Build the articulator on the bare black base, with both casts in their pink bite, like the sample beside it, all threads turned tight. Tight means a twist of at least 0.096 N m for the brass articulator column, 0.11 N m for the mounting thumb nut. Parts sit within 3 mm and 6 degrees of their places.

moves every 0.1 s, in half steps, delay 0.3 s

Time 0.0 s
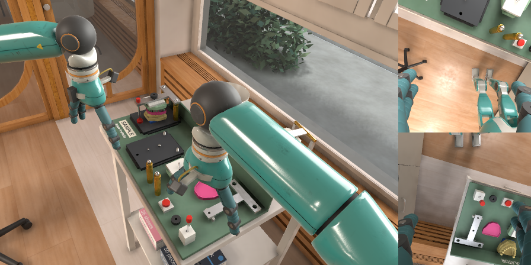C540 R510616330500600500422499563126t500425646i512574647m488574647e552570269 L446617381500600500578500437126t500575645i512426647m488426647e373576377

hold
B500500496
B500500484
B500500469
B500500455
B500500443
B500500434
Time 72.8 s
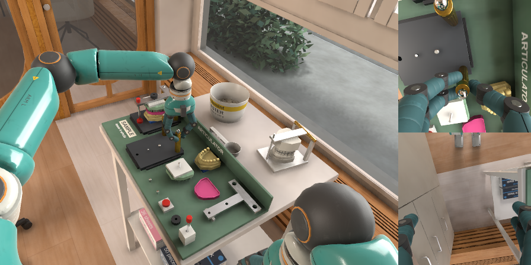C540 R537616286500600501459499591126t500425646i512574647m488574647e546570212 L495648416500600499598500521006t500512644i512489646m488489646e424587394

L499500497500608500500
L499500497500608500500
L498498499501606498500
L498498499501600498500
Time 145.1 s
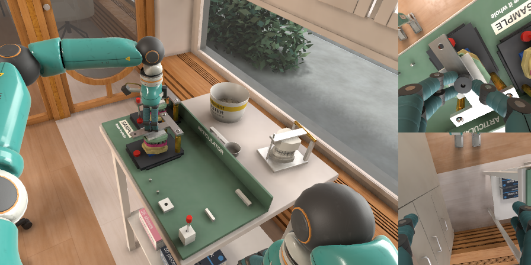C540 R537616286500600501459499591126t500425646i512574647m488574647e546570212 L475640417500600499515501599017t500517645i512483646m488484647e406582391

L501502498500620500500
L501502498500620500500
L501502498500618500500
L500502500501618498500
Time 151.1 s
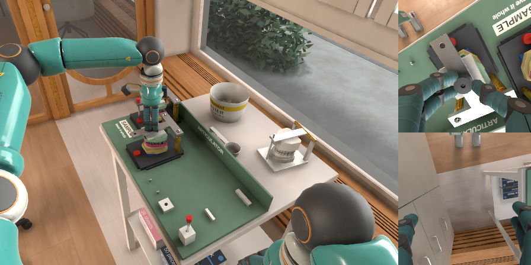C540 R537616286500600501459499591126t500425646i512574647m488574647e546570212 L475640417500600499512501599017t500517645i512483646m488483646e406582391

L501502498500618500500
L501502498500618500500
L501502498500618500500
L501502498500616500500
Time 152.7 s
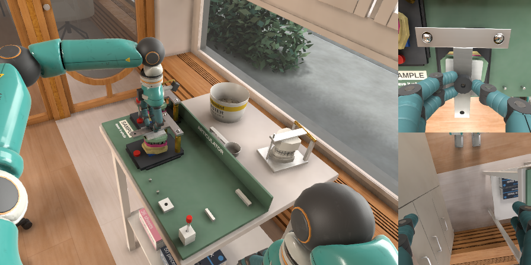C540 R537616286500600501459499591126t500425646i512574647m488574647e546570212 L475640417500600499541499409017t500517645i512481646m488485646e405583391

L500498500500570500500i500521491
L502500501498544499500
L504500500498518499500t500475487i500524490m500514494
hold
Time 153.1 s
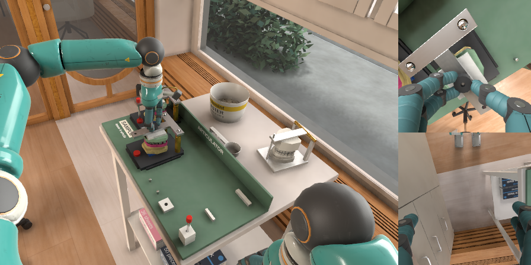C540 R537616286500600501459499591126t500425646i512574647m488574647e546570212 L475640416499600500481499402014t500516644i512483646m488487645e405583391

hold
L505500499500498500500t500487495i500513496m500507498
Lt500501500i500501500m500501500
Lt500501500i500499500m500499500
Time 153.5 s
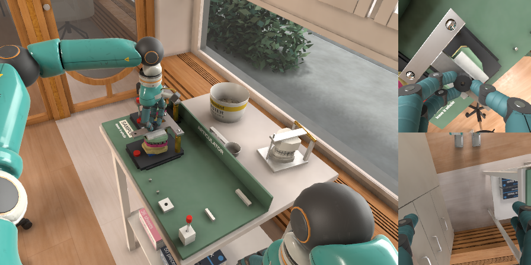C540 R537616286500600501459499591126t500425646i512574647m488574647e546570212 L475640417499600499468499405013t500516644i512482646m488488645e405583391

L503500499500502500500t500502500i500497500m500498500
Lt500502500i500496500m500496500
L504496498498498499500t500503500i500496500m500496500
L504484498498494499500m500496499e501492498
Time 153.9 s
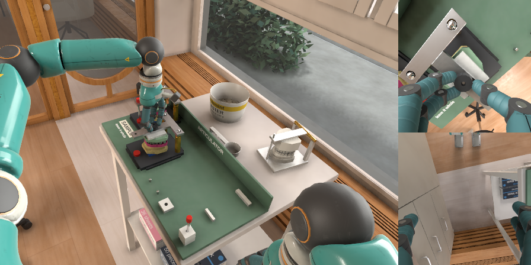C540 R537616286500600501459500591126t500425646i512574647m488574647e546570212 L475640417499600499469499405017t500518645i512481646m488487646e405583391

L504470493500488500500t500499500i500504500m500498500
L510468476500472500500t500496499i500504499m500503499
L517476452500452500500t500489496i500509497m500508498
L529484429500434500500t500500501i500502500m500499501
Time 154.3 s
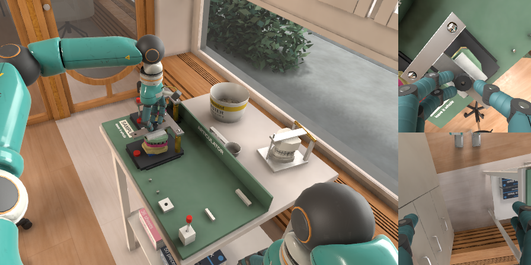C540 R537616286500600501459500591126t500425646i512574647m488574647e546570212 L476638416500600499471499404025t500521645i512477646m488482646e405582391

L534488413500420500500t500498500i500503500m500501500
L536492405499414502500t500505503i500498502m500495502
L536494405499412502500
L539498404500412500500t500503501
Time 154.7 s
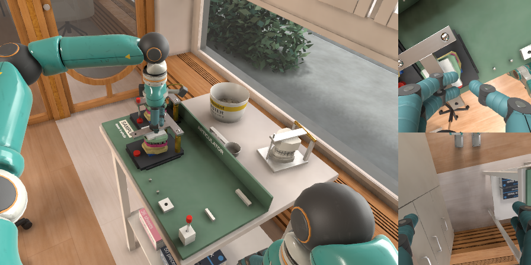C540 R537616286500600500459500591126t500425646i512574647m488574647e546570212 L480633404500600499511499401015t500516644i512483645m488485645e406582391

L539498404500412500500e550514507
L537500403497412501500e557508506
L537500403497410501500e560492501
L538508402497410501500e566484495
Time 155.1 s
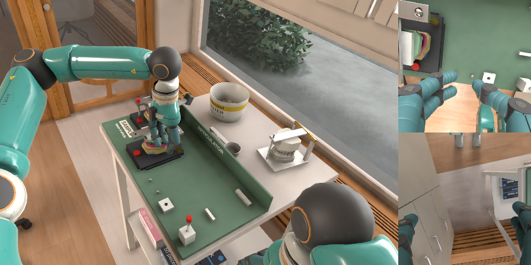C540 R537616286500600500459500591126t500425646i512574647m488574647e546570212 L488632383500600500568500427020t500519646i512482647m488482647e414585393

L541500401500408500500e566472491
L538506402500410500500e574476486
L534510409498416499500e573488483
L531514421498424499500e570496481
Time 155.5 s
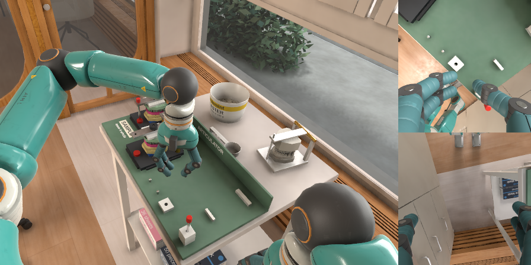C540 R537616286500600500459500591126t500425646i512574647m488574647e546570212 L497632362500600500599500485021t500519645i512482647m488482647e427584393

L521522445497444501500e550504486
L511526470497466501500e528506491
L503520490500482500500
L501508498
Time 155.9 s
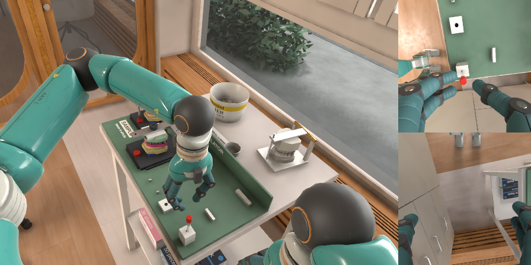C540 R537616286500600501459500591126t500425646i512574647m488574647e546570212 L504635344500600500591500542021t500519645i512482647m488482647e443581390

hold
hold
L502516504
L504532505
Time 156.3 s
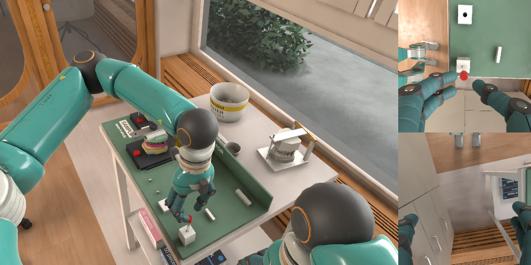C540 R537616286500600501459499591126t500425646i512574647m488574647e546570212 L505638341499600500585501552021t500519645i512482647m488482647e447582389

L502534504
L502526501
hold
L500504500
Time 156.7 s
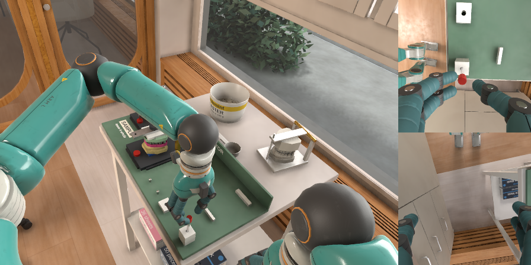C540 R537616286500600501459499591126t500425646i512574647m488574647e546570212 L506642342499600500585501552021t500519645i512482647m488482647e447584389

hold
Lt500495500i500505500m500505500
hold
Lt500495500i500505500m500505500
Lt500495500i500506500m500505500
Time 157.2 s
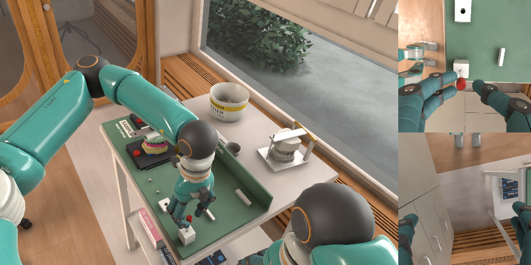C540 R537616286500600501459499591126t500425646i512574647m488574647e546570212 L506645342500600500585501552020t500519645i512482647m488482647e447585389

Lt500495500i500505500m500505500
Lt500495500i500506500m500505500
Lt500499499i500501499m500501499
Lt500498499i500502499m500502499
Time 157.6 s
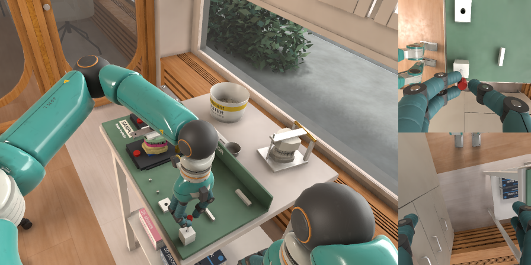C540 R537616286500600501459499591126t500425646i512574647m488574647e546570212 L506645342500600500585501552007t500513645i512488647m488488647e447585389

hold
Lt500497499m500503499
Li500502499
hold
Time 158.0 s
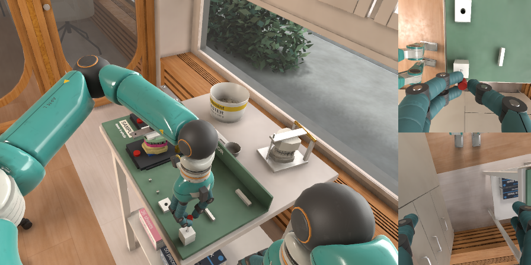C540 R537616286500600501459499591126t500425646i512574647m488574647e546570212 L506645342500600500585501552005t500512646i512490647m488489647e447585389

hold
L500482500
L498462499
L500452500
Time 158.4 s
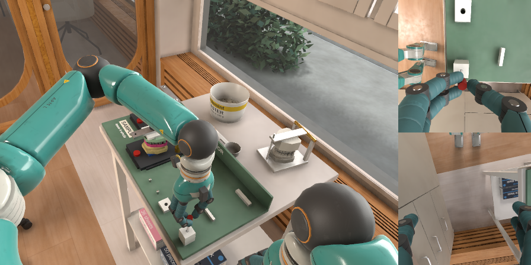C540 R537616286500600501459499591126t500425646i512574647m488574647e546570212 L506645342500600500585501552005t500512646i512490647m488489647e447585389

L498454503
L490456520
L478460540
L462462566
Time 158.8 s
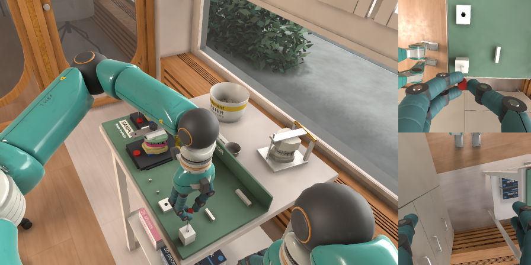C540 R537616286500600501459499591126t500425646i512574647m488574647e546570212 L506637342500600500585500552005t500511646i512490647m488489647e447583389

L451462589
L445462600
L442464603
L441468605499500502500
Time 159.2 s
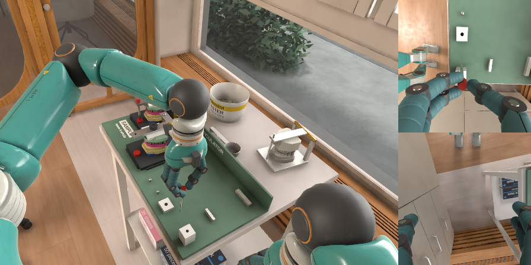C540 R537616286500600501459499591126t500425646i512574647m488574647e546570212 L500628353500600499585501552005t500511646i512490646m488489647e438579390

L441470605
L440472607
L440474607
L441476605
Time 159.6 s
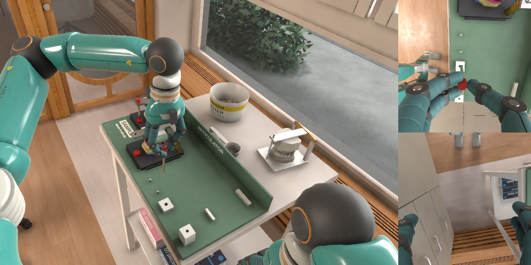C540 R537616286500600501459499591126t500425646i512574647m488574647e546570212 L487621375499600498585501552005t500511646i512490646m488489647e417577391

L442478603
L449486593
L459496576
L474512547
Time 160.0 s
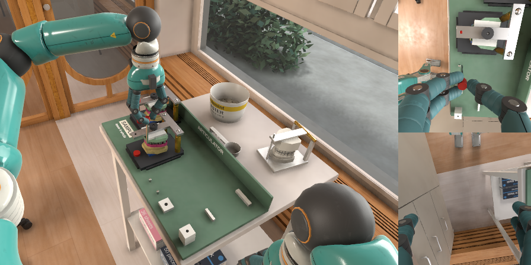C540 R537616286500600501459499591126t500425646i512574647m488574647e546570212 L474615398499600498585502552005t500511646i512490646m488489647e404576388

L488520523
L497516510
hold
hold
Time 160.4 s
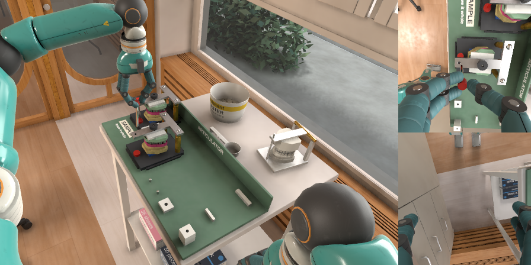C540 R537616286500600501459499591126t500425646i512574647m488574647e546570212 L466615412499600498585502552005t500511646i512490646m488489647e399575387

hold
L495504492502500497500
L491508488504500493500
L488510486504500493500
L489510487503500495500e477500491
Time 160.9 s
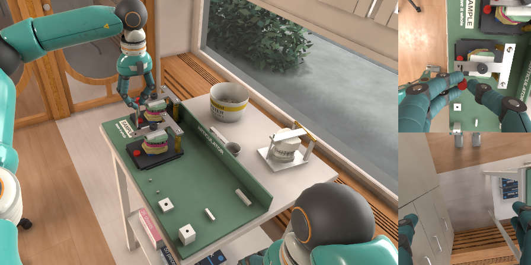C540 R537616286500600501459499591126t500425646i512574647m488574647e546570212 L466617413499600498585502552005t500511646i512490646m488489647e398575387

L496508491e486506496
hold
L500500500498500499500
hold
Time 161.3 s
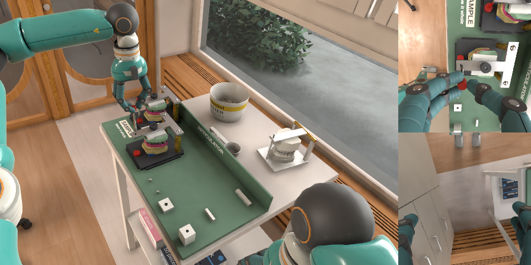C540 R537616286500600501459499591126t500425646i512574647m488574647e546570212 L464619410503600502585496552005t500511646i512490646m488489647e392574384

hold
L500506500
L499510502
L499512502
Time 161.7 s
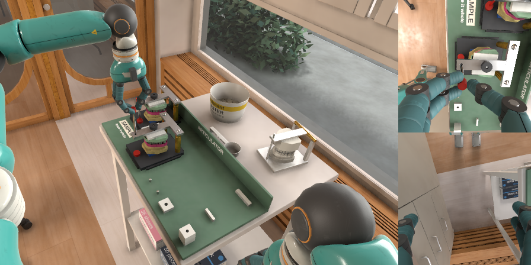C540 R537616286500600501459499591126t500425646i512574647m488574647e546570212 L464619410504600501585496552005t500511646i512490646m488489647e392575384

L500516500
L500528500
L500540500
L500550500
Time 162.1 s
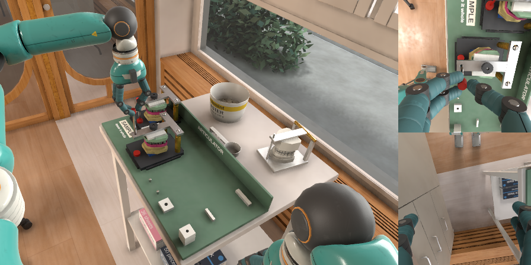C540 R537616286500600501459499591126t500425646i512574647m488574647e546570212 L463621410504600501585496552005t500511646i512490646m488489647e391575384

L500554500502500501500
L500552500
L500546500
L500532500
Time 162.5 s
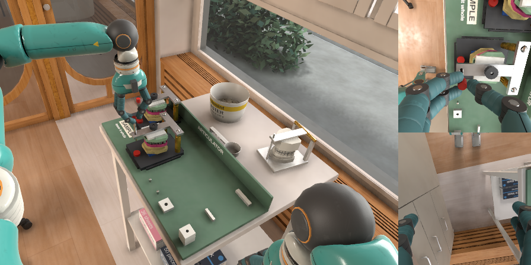C540 R537616286500600501459499591126t500425646i512574647m488574647e546570212 L464629410504600501585496552005t500511646i512490646m488489647e391575384

L500518500
L500508500
hold
hold
